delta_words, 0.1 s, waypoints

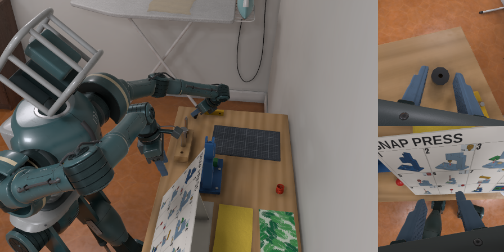R -72 868 926, 27 96 5, 4 4 -100, 45. L 41 1135 1580, -51 76 40, 61 0 79, 39. Base. Camera 1173, 0 61 79, 100 -1 0

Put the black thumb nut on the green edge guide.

R right 0 L left 4 down 6 away 3 ccw 1 tipright 1 B500500500
